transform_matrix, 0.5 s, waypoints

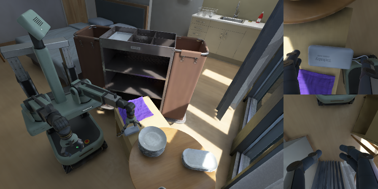R 561 -91 749, 10 1 -99, 0 100 1, 45, tips 0 -32 145, 12 30 147, -12 30 147. L 551 348 600, 7 1 -100, -19 -98 -2, 126, tips 0 85 141, 12 -84 142, -12 -83 142. Camera 1126 -104 1594, -56 52 -64, 65 76 6
right matrix: -0.995 -0.003 0.104 0.561 -0.001 1.000 0.015 -0.091 -0.104 0.015 -0.994 0.749; gripper: 0.045; thumb: 0.000 -0.032 0.145; index: 0.012 0.030 0.147; middle: -0.012 0.030 0.147
left matrix: 0.980 -0.186 0.071 0.551 -0.187 -0.982 0.009 0.348 0.068 -0.022 -0.997 0.600; gripper: 0.126; thumb: 0.000 0.085 0.141; index: 0.012 -0.084 0.142; middle: -0.012 -0.083 0.142

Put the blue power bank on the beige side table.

right matrix: -0.994 -0.003 0.105 0.561 -0.002 1.000 0.015 -0.091 -0.105 0.015 -0.994 0.749; gripper: 0.044; thumb: 0.000 -0.032 0.146; index: 0.012 0.031 0.147
left matrix: 0.890 -0.456 -0.013 0.550 -0.449 -0.881 0.151 0.341 -0.080 -0.128 -0.988 0.613; gripper: 0.108; thumb: 0.000 0.063 0.146; index: 0.012 -0.060 0.147; middle: -0.012 -0.061 0.147
